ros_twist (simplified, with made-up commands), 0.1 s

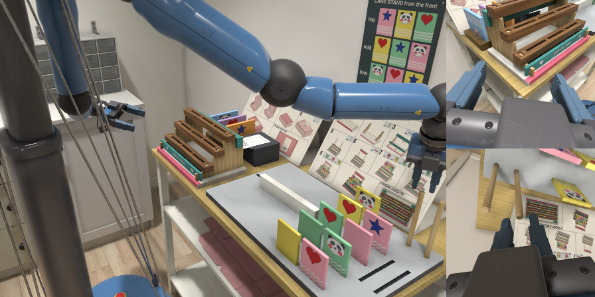R 525 -675 200, 24 8 -97, -31 95 0, 26. L 332 312 119, 60 -76 -25, -80 -57 -19, 94. Base. Camera -318 -932 666, 59 67 -44, 75 -66 -1

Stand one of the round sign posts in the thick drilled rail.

right_twist: {linear: {x: -0.001, y: 0.002, z: -0.090}, angular: {x: 0.00, y: 0.00, z: 0.00}}
right_gripper: {position: 0.026}
left_twist: {linear: {x: 0.000, y: 0.000, z: 0.000}, angular: {x: 0.00, y: 0.00, z: 0.00}}
left_gripper: {position: 0.094}
cmd_vel: {linear: {x: 0.000, y: 0.000}, angular: {z: 0.00}}
